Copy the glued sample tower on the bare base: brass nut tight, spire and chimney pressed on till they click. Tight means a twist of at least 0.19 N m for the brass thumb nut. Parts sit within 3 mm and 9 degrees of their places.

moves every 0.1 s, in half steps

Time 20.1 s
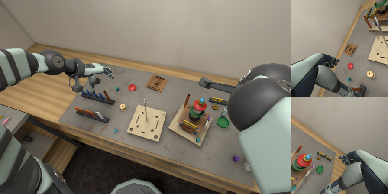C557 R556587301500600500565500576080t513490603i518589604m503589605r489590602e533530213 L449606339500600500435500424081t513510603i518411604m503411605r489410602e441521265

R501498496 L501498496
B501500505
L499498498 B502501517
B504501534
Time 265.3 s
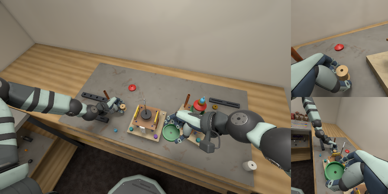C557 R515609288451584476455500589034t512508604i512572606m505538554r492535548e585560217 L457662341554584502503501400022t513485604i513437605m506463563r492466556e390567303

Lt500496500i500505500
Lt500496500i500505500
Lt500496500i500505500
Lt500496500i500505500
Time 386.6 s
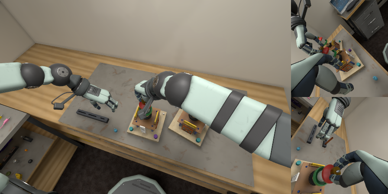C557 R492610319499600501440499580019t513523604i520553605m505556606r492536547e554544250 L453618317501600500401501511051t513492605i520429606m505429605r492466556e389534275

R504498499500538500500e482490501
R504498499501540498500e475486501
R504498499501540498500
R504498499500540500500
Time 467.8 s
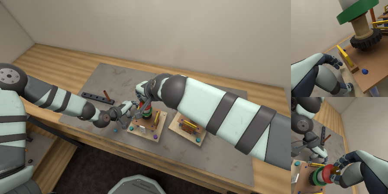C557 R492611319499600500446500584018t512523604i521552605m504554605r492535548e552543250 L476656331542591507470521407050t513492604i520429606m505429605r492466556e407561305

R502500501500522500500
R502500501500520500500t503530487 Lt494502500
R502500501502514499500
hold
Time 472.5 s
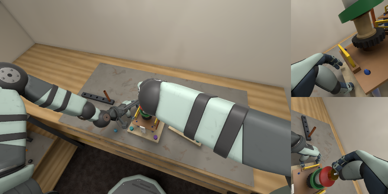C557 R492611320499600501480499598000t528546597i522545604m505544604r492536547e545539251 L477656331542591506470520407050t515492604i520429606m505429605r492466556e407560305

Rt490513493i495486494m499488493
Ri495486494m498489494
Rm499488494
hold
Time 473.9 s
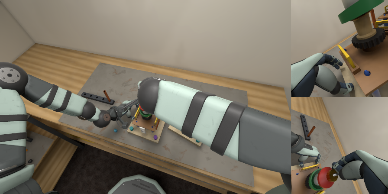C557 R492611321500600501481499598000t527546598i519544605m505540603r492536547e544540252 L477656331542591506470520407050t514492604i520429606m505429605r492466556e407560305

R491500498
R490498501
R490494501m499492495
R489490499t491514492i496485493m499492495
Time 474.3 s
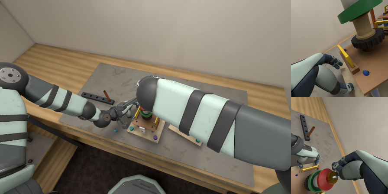C557 R491611322499600500481500598000t527546598i519544605m505538602r492536547e543540252 L477656331542591506470520407050t513492604i520429606m505429605r492466556e408561305

R491484498
R493480498i496485493
R497476497
R501474496t490516491m500498499
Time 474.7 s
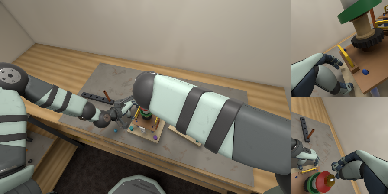C557 R490607322499600500480500598000t527545598i520542605m504531597r492536547e542538251 L477656331542591507470521407050t513491604i520429606m505429605r492466556e408561305

R501474496m500500501
R499476496t492515492
R498480499t491506497i498493497m501507504r500499502
R498484499t493487504i500508500m501516505r500499504
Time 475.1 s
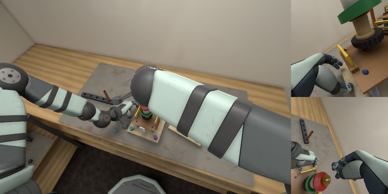C557 R490602322499600500480500598000t527546599i520543605m504532599r492536547e541536249 L477656331542591507470521407050t513491604i520429606m505429605r492466556e408561305

Rt491473506i502518501m501524506r500497506 Lt491502500
Ri501514501r500498506
Rt489481503i500512500m500516502
Rr500500503
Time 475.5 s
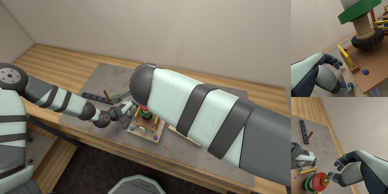C557 R490601322500600500480500598023t518521604i520558606m505556605r492533554e541536249 L477656331542591507470521407049t513491605i520429606m505429605r492466556e408561305

Lt491503499
Ri500501500
R501500498
R507498494500496500500t500498500i500501500m500501500 L494504500
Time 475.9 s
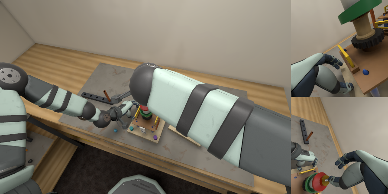C557 R490601322500600500480500598030t513518604i520561605m505561605r492534556e541536249 L477656331542591506470521407050t513492605i520429606m505429605r492466556e408561305

R515498487500494500500t500498500i500502500m500502500 L491496498t491503499
R526500480500492500500t500497500i500503500m500503500 L489488499
R532500474502490499500 L489482497501504502500t499500500i500501500m500502500
R534498472502490499500t500497500i500503500m500503500 L483480492502516506500t506495501r500500499
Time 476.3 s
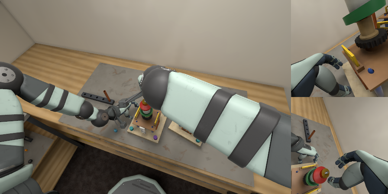C557 R495601319500600500474500597035t513516604i520563605m505563605r492534556e547536245 L475654331541591506469520407052t505494604i520430606m505429605r492466556e405558304

R534498472500490500500 L478482490503528510500t507499501
R532498472500490500500t500496500i500503500m500503500e542512480 L471484487501534512500i500499500
R532500472500488500500t500498500 L471486485501536512500t502497500i500502500m500503500
R532502472500488500500t500496500i500504500m500504500 L470488483501534512500t501500500i500501500m500502500r500500501
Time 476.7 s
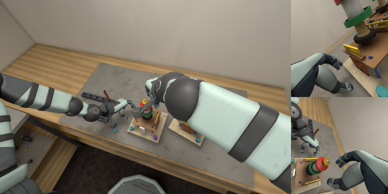C557 R501601313500600501467499594041t512513604i520566605m505566605r492534556e556538240 L469651329534594499447518417048t512492605i520430606m505431605r492466555e397555300

R531504470500490500500t500498500i500502500m500501500 L471490485501534512500t501497500i500504500m500503500
R529508471500490500500t500496500i500504500m500504500 L472490483499534513500i500501500m500501500
R526510474500490500500t500498500i500501500m500501500 L474492482501534512500t500494499i500502499m500503499r500500498
R523514477500492500500t500497500i500503500m500503500 L476494480503534512500t500499500i500502500m500501500r500500499
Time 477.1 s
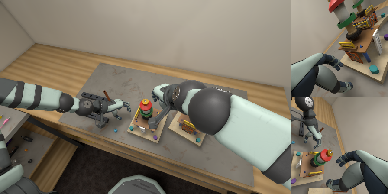C557 R507602308500600501460499592048t512509604i520570605m505570605r492534556e563540235 L463649325525597493427513433042t513488605i520433605m505434605r492466556e392552295

R521516479500494500500i500501500m500501500 L477498477505534511500i500501500
R517518481500494500500t500497500i500503500m500503500 L481500476507534510500t500496500i500503500m500502500
R515520479500494500500t500499500i500501500m500501500 L482500474507534509500t500498500i500502500m500501500r500500501
R515524481500494500500t500498500i500502500m500502500 L484502473507534509500i500501500
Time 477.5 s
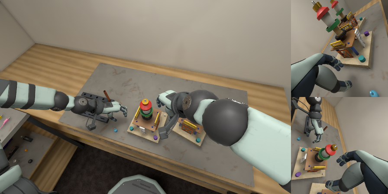C557 R511606304500600501456499590052t512507604i520572605m505572605r492534556e568543232 L459649321516598492412510454037t513485605i520436605m505436605r492466555e390550293

R515526481500494500500 L484506471508534508500t500494499i500504500m500503500r500500499
R513524482500494500500t500498500i500502500m500502500 L485506471509534510500t500499500i500501500m500500501r500500501
R513524480500496500500 L486508471509534510500t500495499i500503500m500502500r500500499
R515522479500496500500t500498500i500502500m500502500 L485508471509534508500t500501500i500501500r500500501
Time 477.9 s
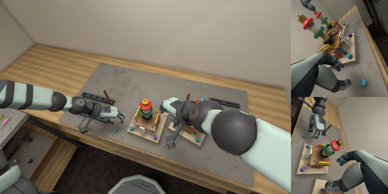C557 R514612300500600501452499588055t512505604i520573605m505573605r492534556e572546229 L455651315507600496403506477033t513483604i520438605m505437605r492466555e391548292

R515524479500494500500 L486508471507532509500t500497500i500502500
R515524481500494500500 L485510475507530509500t500493499i500504499m500504499r500500498
R513524482500494500500t500499500i500501500m500501500 L488516480506526507500t500501500i501500500m500501500r500501500
R513518486 L492522488503516503500i500499500r500500501
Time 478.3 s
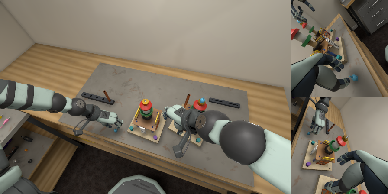C557 R517617297499600501449499586058t512504604i520575605m505575605r492534556e576550227 L452653311502600500400502499025t513478604i520441605m505440605r492466554e393547293

R507512490500498500500 L493524491t500504501r500500501
R502506493 L497524497
L497524497
L499518498
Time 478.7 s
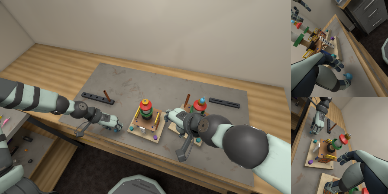C557 R518619295499600501448499585059t512504604i520575605m505575605r492534556e578551226 L451658310501600500400501502031t513482605i520439605m505439605r492466555e394551296

L499514498
hold
hold
hold
hold
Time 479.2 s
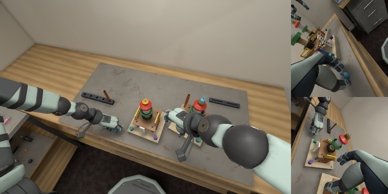C557 R518618295499600501448499585059t512504604i520575605m505575605r492534556e578551226 L451660310501600500400501502031t513482605i520439605m505439605r492466555e394552297

hold
L500498500
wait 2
L499500498
L500508500
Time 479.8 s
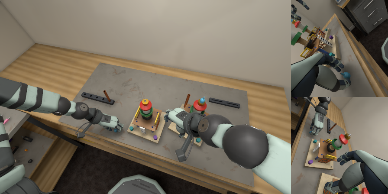C557 R518619295499600501448499585059t512504604i520575605m505575605r492534556e578551226 L451660310501600500400501502031t513482605i520439605m505439605r492466555e394552297

L500514500
L500512500
L500508500
hold
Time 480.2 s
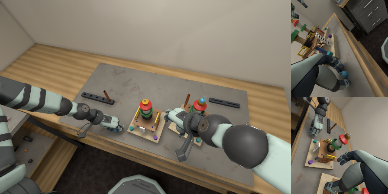C557 R518619296499600501448499585059t512504604i520575605m505575605r492534556e578551226 L451663310501600500400501502031t513482605i520439605m505439605r492466555e395554298

hold
hold
L499500496
Lt500497500i500501500m500501500
Lt500494500i500504500m500504500
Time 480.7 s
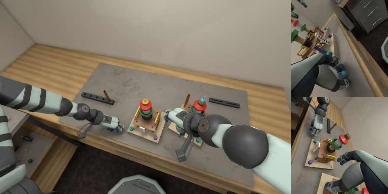C557 R518619295499600501448499585059t512504604i520575605m505575605r492534556e578551226 L451663310501600500400501502029t513481605i520439605m505440605r492466555e395554298

Lt500494500
Lt500494500i500504500m500504500
Lt500495500i500504500m500504500
Lt500495500i500504500m500504500
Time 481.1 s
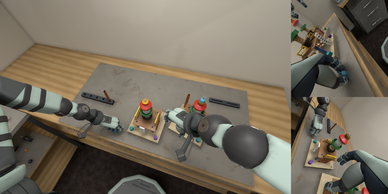C557 R518619295499600501448499585059t512504604i520575605m505575605r492534556e578551226 L451663310501600500400501502017t513474605i520445605m505445605r492466555e395554298

Lt500495500i500504500m500504500
Lt500495500i500504500m500504500
Lt500495500i500505500m500504500
Lt500498499i500501500m501500500
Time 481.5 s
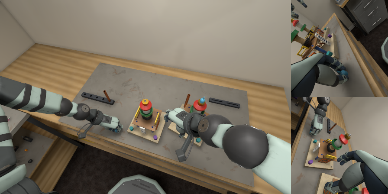C557 R518619295499600501448499585059t512504604i520575605m505575605r492534556e578551226 L451663310501600500400501502011t513471605i520448606m505448605r492466555e395554298

Lt500493498i499502499m500501499r500500499
L499500498t501490496i499503498m500503498r500500497
hold
Li500505499m500505498
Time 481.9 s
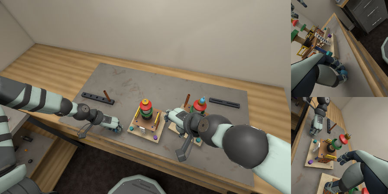C557 R518619295499600501448499585059t512504604i520575605m505575605r492534556e578551226 L451663310501600500400501502009t513469604i520447605m505448605r492466553e395555298

Lr500500498
Lt501492498r500500498
Lr500500498
L499498498
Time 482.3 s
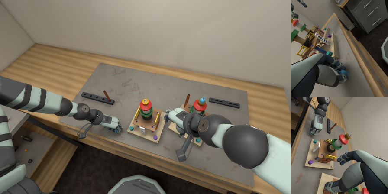C557 R518619295499600501448499585059t512504604i520575605m505575605r492534556e578551226 L451663310501600500400501502009t513470605i521448605m505448605r492466551e395555298

L499492498r500500498
L500486500
L499478498
L499472498r500499498
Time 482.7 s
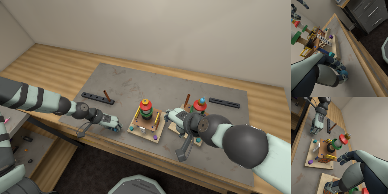C557 R518619296499600501448499585059t512504604i520575605m505575605r492534556e578551226 L451661310501600500400501502009t513470605i521448605m505448605r492466549e395553297

L504464499
L509454504e498472478
L518438505e500464471
L527424507r500499499e504456463
